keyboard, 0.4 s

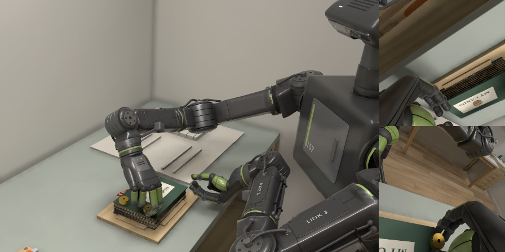R -66 613 812, 0 100 -5, 61 -4 -79, 17, tips 14 32 124, 24 65 125, 6 62 125, -9 40 62, -21 39 55. L 56 590 902, -91 0 42, -5 -99 -11, 14, tips 15 -32 124, 24 -61 125, 6 -61 125, -10 -40 66, -22 -40 59. Base. Camera 1528, 3 42 90, 100 -7 0

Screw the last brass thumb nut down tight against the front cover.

R> d1 i1 e46 l3 x15 index 0 -1 0 ring 0 0 -2 little -1 0 -2 L> w1
